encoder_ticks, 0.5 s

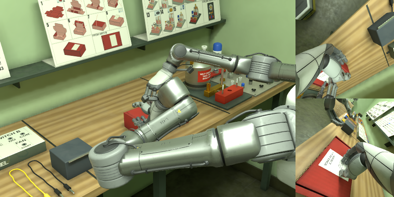R joints 75 23 -49 62 90 -71 -45, 763 23 887, 7 2 -100, 1 100 2, 26, tips 15 29 135, 25 71 135, 6 71 136, -11 71 131. L joints 54 56 -58 132 33 -91 -97, 656 211 951, 98 5 -18, 18 1 98, 39, tips 14 -23 135, 25 -78 136, 6 -78 136, -12 -79 131. Torso joints 630. Base. Camera -319 886 1573, 72 -54 -43, -61 -79 -2
2896,2307,1490,2757,3078,1235,1538,26,15,29,135,25,71,135,6,71,136,-11,71,131,2658,2686,1388,3555,2420,1009,940,39,14,-23,135,25,-78,136,6,-78,136,-12,-79,131,630,0,0,2048

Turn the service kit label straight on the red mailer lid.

2864,2326,1489,2823,3066,1247,1572,24,15,31,134,25,71,135,6,71,136,-11,72,132,2658,2685,1387,3552,2419,1011,940,39,14,-23,134,25,-78,136,6,-78,136,-12,-79,131,630,0,0,2048
